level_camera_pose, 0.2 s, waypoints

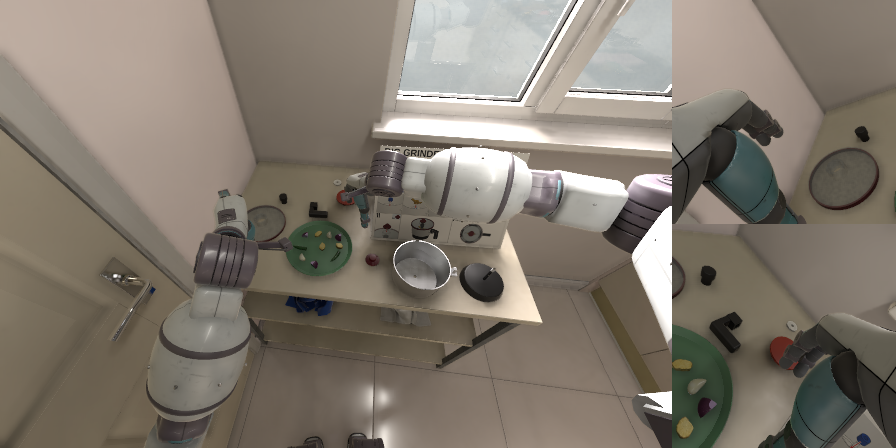R 71 585 532, 5 100 -1, -28 3 96, 91, tips 21 2 153, 34 114 155, 9 114 154. L -237 504 399, -17 91 39, 36 43 -83, 119, tips 21 14 152, 30 -130 154, 6 -130 154. Base. Camera 1512, 0 78 63, 100 0 0
R518646383505600499472503596091t500500500i500500500m500500500 L441626350483591539536543417119t500500500i500500500m500500500 B500500500

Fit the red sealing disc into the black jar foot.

R515649399502600500484500599091m501500500 L441626350483591539536542417119
